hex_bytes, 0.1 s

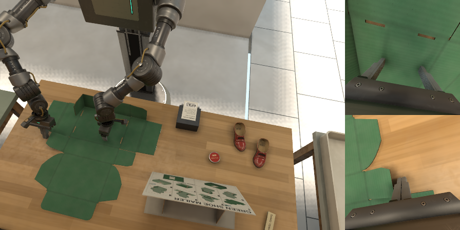R -599 1120 452, -10 90 -43, -97 0 23, 0. L -284 1128 492, -13 99 3, -22 0 -98, 90. Base. Camera 1144, 4 88 47, 100 -5 0

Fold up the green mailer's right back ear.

8077CB7E8800800800F458008008008008008002E6800800800
